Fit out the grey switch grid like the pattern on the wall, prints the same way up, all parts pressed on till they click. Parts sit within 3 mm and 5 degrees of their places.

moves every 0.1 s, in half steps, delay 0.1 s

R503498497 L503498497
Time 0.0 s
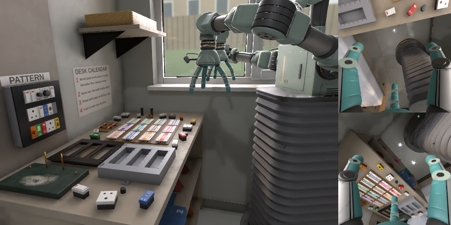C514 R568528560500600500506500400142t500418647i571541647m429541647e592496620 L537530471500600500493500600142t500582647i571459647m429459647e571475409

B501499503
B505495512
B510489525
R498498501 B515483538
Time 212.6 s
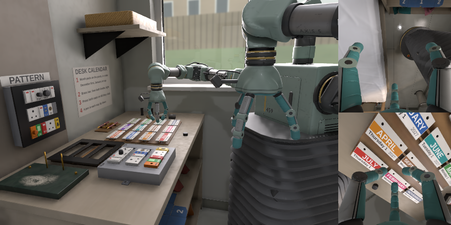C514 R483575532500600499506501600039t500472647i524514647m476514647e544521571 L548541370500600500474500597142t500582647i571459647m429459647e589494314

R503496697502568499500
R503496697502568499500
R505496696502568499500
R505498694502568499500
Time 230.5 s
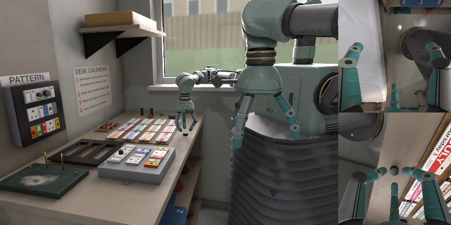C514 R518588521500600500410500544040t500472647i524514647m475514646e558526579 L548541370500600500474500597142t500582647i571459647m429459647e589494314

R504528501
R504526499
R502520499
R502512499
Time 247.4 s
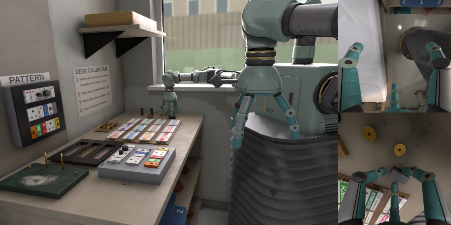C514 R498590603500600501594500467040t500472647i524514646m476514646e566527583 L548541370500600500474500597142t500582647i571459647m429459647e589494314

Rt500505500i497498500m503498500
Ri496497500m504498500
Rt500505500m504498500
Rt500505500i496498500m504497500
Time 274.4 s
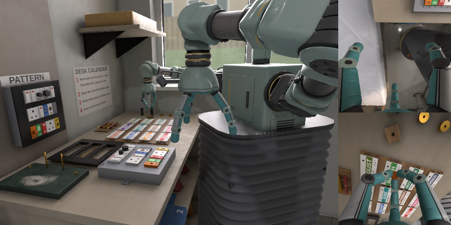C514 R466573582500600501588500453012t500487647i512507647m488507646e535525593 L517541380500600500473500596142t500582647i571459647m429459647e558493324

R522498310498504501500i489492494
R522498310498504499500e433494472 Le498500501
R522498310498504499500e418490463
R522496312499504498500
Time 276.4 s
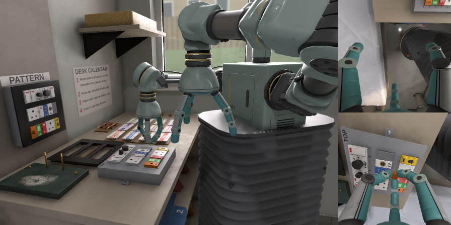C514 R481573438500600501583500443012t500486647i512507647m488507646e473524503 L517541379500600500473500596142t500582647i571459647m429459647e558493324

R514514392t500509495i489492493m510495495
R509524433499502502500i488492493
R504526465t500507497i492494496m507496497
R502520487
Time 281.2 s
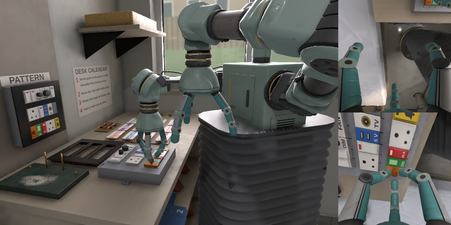C514 R483576421500600500582500442018t500484647i516509646m485509646e474526490 L517541379500600500473500596142t500582647i571459647m429459647e558493324

Rt500506500i496498500m504498500
Rt500506500i496498500m504497500
R501496502t500506500i496498500m504497500
Rt500505500i496498500m504497500
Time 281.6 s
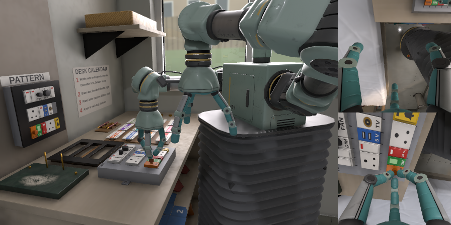C514 R482576421500600500582500442005t500493647i511506647m490506647e474526490 L517541379500600500473500596142t500582647i571459647m429459647e558493324

Ri496497500m505498500
Ri496497500m505497500
Ri495497499m505497499
Rt500504498i497498498m504497498
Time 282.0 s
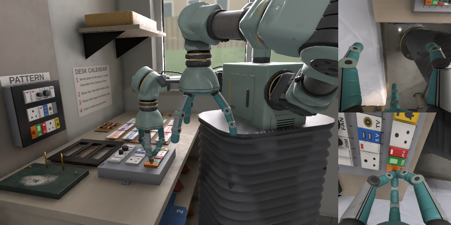C514 R482575421500600500582500442000t500494648i508505648m492505648e474526490 L517541379500600500473500596142t500582647i571459647m429459647e558493324

R501500502t500505497i495497497m506496496
R501508504i495497497
R501518504t500505497
R501526504
R501530502
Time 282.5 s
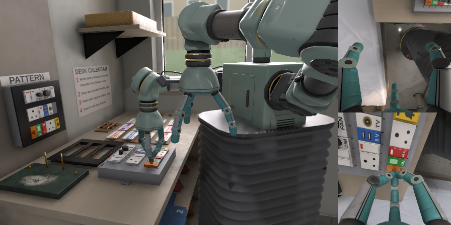C514 R482577421500600500582500442000t500494647i507505647m493504647e474527490 L517541379500600500473500596142t500582647i571459647m429459647e558493324

R503534503t500512494i487492492m514492491
R501538504t500527481i469482473m531482472
R503532503t500538467i459476451m542475450
Rt500538465i459475447m542474446
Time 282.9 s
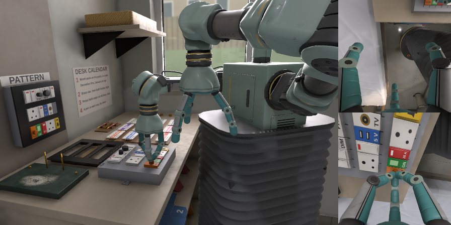C514 R482579421499600499582500442000t500496646i505504646m495504646e474528491 L517541379500600500473500596142t500582647i571459647m429459647e558493324

Ri459475448
Rm541474447
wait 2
R506526500
R504522501
R506512500
R506500500t500536467i460476450m541475449
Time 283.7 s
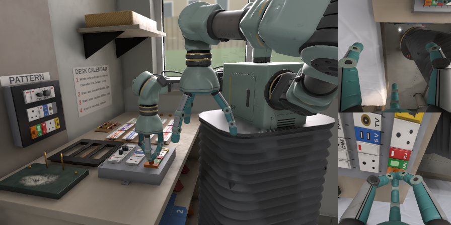C514 R482579421499600499582501442000t500497645i505504645m495504645e474528490 L517541379500600500473500596142t500582647i571459647m429459647e558493324

R504482501t500518486i474483475m527483474
R505466503t500484502i507503500m494502499
R502456506500502500500t500446503i548526503m454525503
R497456511500504500500t500441502i552531502m447531502
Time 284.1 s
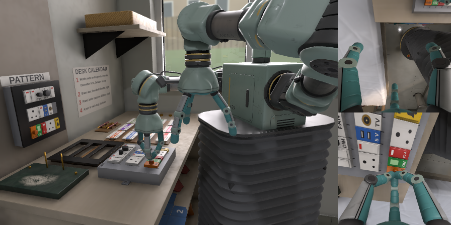C514 R482576421500600500582500442022t500477649i516509647m485508647e474526490 L517541379500600500473500596142t500582647i571459647m429459647e558493324

R489468518500508500500t500455498
R478480523500512500500
R468490532500518500500
R459494539500522500500
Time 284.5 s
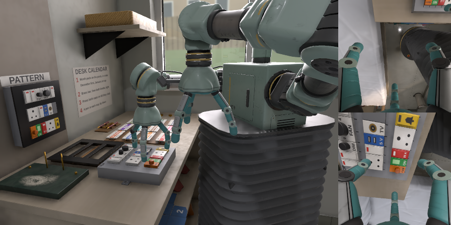C514 R479572424500600500578500438117t500433647i557533647m442533647e474523493 L517541379500600500473500596142t500582647i571459647m429459647e558493324

R449496548500526500500
R443498554500530500500
R439498562500532500500i501500500
R436498565500534500500
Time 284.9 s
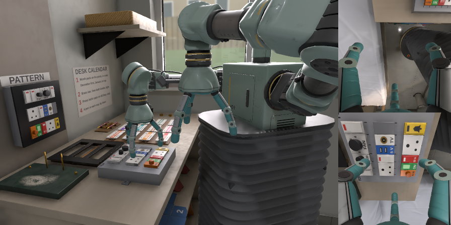C514 R471572431500600500568500427119t500432647i558534647m442534647e473523501 L517541379500600500473500596142t500582647i571459647m429459647e558493324

R434498565500534500500
R434498565500536500500
R432498566500536500500
R432498566500536500500
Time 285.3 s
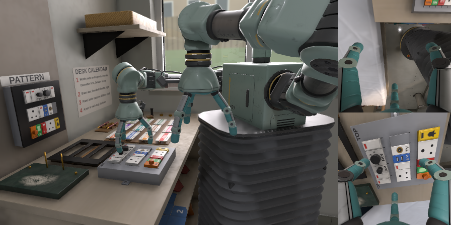C514 R460572441500600500553500416119t500432647i558534647m442534647e473523509 L517541379500600500473500596142t500582647i571459647m429459647e558493324

R432498566500534500500
R434498565500534500500
R434496565501534502500
R433496563501536502500
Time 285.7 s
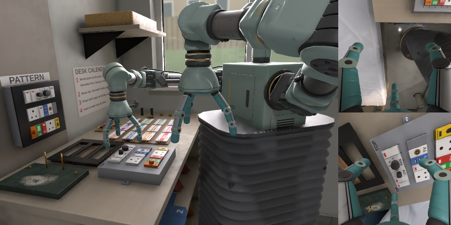C514 R450572451501600500537500407119t500432647i558534647m442534647e473523516 L517541379500600500473500596142t500582647i571459647m429459647e558493324

R432496566501536502500
R433498563498536501500
R432498566498536501500
R433498563500536500500
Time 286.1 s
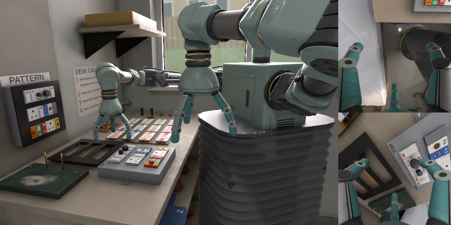C514 R439572460500600500519500402119t500432647i558534647m442534647e474523521 L517541379500600500473500596142t500582647i571459647m429459647e558493324

R434498565501534502500
R434498565501534502500
R434502565501534502500
R435506563500534500500
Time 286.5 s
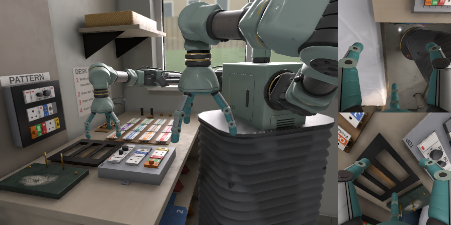C514 R428572470500600500500500400119t500432647i558534647m442534647e474522523 L517541379500600500473500596142t500582647i571459647m429459647e558493324

R438516560500534500500
R443524554500532500500
R449536548501528502500
R458542541501522502500
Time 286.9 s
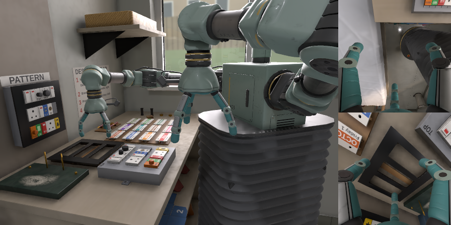C514 R419576479501600500483500402119t500432647i558534647m442534647e474524522 L517541379500600500473500596142t500582647i571459647m429459647e558493324

R468544534501518502500
R476544526500514500500
R484536517
R493530510
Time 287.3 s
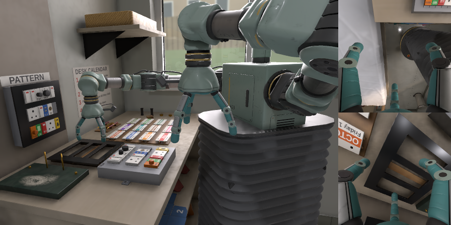C514 R414583483500600500474500403119t500432647i558534647m442534647e474527521 L517541379500600500473500596142t500582647i571459647m429459647e558493324

R497520505
hold
hold
hold
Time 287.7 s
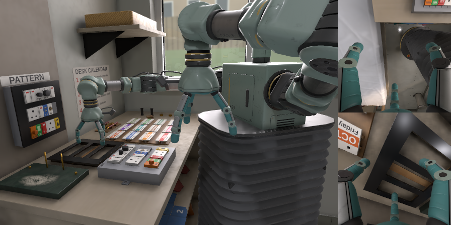C514 R413586484500600500474500404119t500432647i558534647m442534647e474529520 L517541379500600500473500596142t500582647i571459647m429459647e558493324

hold
hold
hold
R504498501
R506498498
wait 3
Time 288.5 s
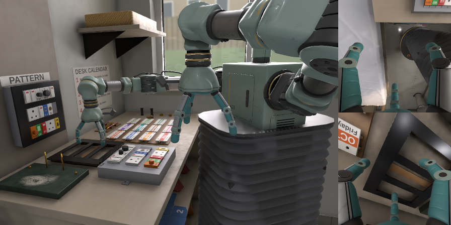C514 R413586484500600500474500403119t500432647i558534647m442534647e474529520 L517541379500600500473500596142t500582647i571459647m429459647e558493324

R503504503501502502500
R504512505
R504522505
R506530505e501530496
R505528503
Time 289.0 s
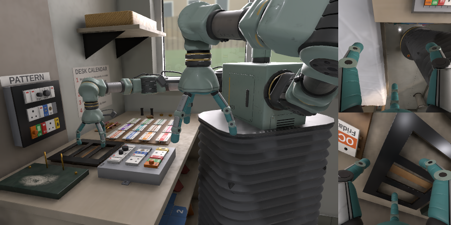C514 R413589484499600500473500404119t500432647i558534647m442534647e474531521 L517541379500600500473500596142t500582647i571459647m429459647e558493324

R504520501
R502510501
hold
hold
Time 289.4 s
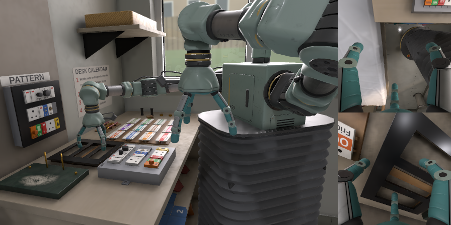C514 R414592484500600500473500404119t500432647i558534647m442534647e474534521 L517541379500600500473500596142t500582647i571459647m429459647e558493324

Rt500505500i497498500m503498500
Rt500513500i490495500m510494500
Ri490494500
Ri490494500m510494500
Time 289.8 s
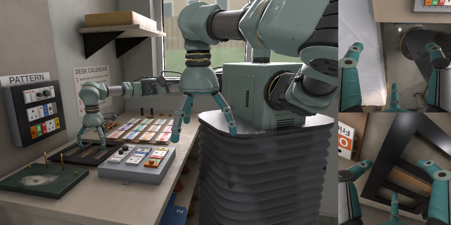C514 R414592484499600500473500404103t500442647i552530647m448530647e474534521 L517541379500600500473500596142t500582647i571459647m429459647e558493324

Rt500496500i497498500m502499500
Rt500502501i490494500m510495500
Rt500510501i482490500m517491500
Rt500512500i480490499m519490499
Rm519491499
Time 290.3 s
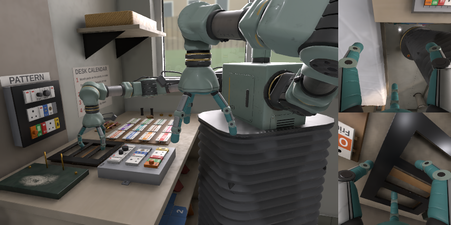C514 R414592484500600500473500404099t500442647i551527647m450527647e474534521 L517541379500600500473500596142t500582647i571459647m429459647e558493324

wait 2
R502484501
R504464501500498500500
R504424499500492500500
R507390496500482500500
R510384491500464500500
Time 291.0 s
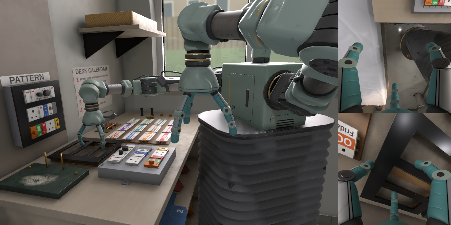C514 R414586484500600500475500403099t500442647i551528647m450527647e474529521 L516541379500600500473500596142t500582647i571459647m429459647e558493324

R514400483500442500500
R515436475500422500500
R519466465500408500500
R521486456500400500500
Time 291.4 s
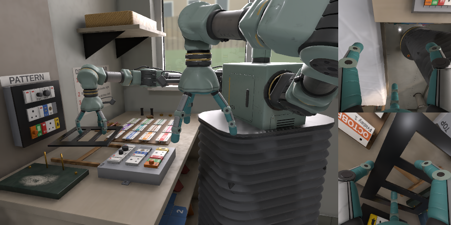C514 R415572481500600501505501400099t500442647i551528647m450527647e474520520 L517541379500600500473500596142t500582647i571459647m429459647e558493324

R523494450500396500500
R527496442500396500500i480492499m520492499
R530496437500396500500
R536496431498396499500
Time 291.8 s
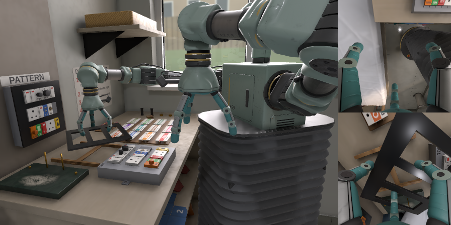C514 R418571474499600501556501417099t500442647i551528647m450527647e474518517 L517541379500600500473500596142t500582647i571459647m429459647e558493324

R539496426499396498500
R546496422499396498500
R551496418500394500500
R559496416500394500500
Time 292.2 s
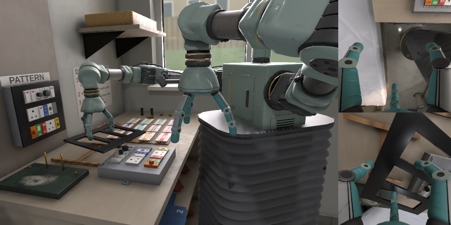C514 R424571462500600500591500459099t500442647i551528647m450528647e473516512 L517541379500600500473500596142t500582647i571459647m429459647e558493324

R567496416498394501500
R573496416499396498500
R580498416499396498500e501498460
R587498418499396498500e500498456
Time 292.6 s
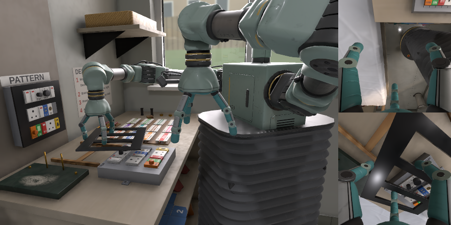C514 R435571447500600500598500522099t500442647i551528647m450528647e473515507 L517541379500600500473500596142t500582647i571459647m429459647e558493324

R593498419499396498500e503496460
R600498423500396500500i480493499m520493499e503494460
R604496430500396500500e503492460
R607496437500400500500
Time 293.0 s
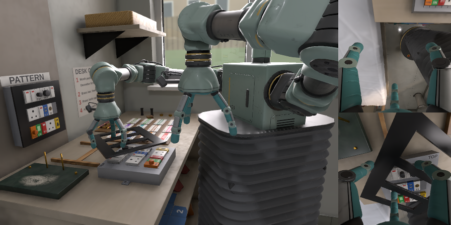C514 R448571436500600500576500565099t500442647i550528647m450528647e474514501 L517541379500600500473500596142t500582647i571459647m429459647e558493324

R601498446499408498500
R584508459499424498500
R562520471499444498500
R540528486499466498500
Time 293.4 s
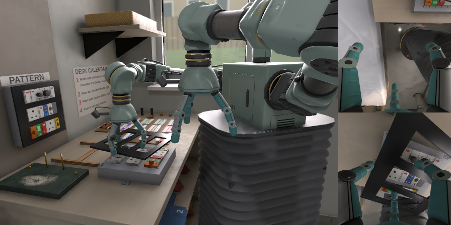C514 R462572427500600500537500593099t500442647i550528647m450528647e474513497 L517541379500600500473500596142t500582647i571459647m429459647e558493324

R521530494
R510522499
hold
hold
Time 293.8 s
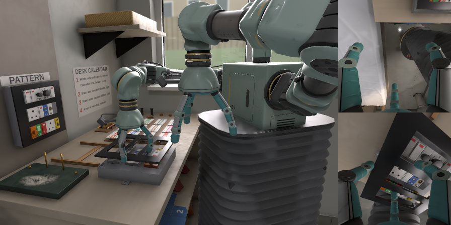C514 R466577426501600500527500596099t500442647i550528647m450528647e474516496 L517541379500600500473500596142t500582647i571459647m429459647e558493324

hold
R501498504501500502500
Ri479493499m521494499
hold
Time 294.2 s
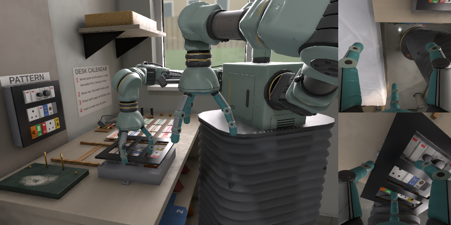C514 R466577426500600500527500596099t500442647i550528647m450528647e474516496 L517541379500600500473500596142t500582647i571459647m429459647e558493324

hold
R502498506
R502502506498500501500
R502504508488500503500
R502504508477500507500
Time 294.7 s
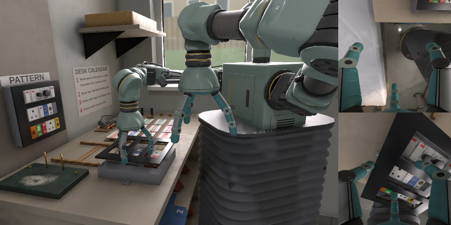C514 R466578426500600499527501596100t500443647i551529647m450529647e474516497 L517541379500600500473500596142t500582647i571459647m429459647e558493324

R502500508477500507500
hold
hold
hold
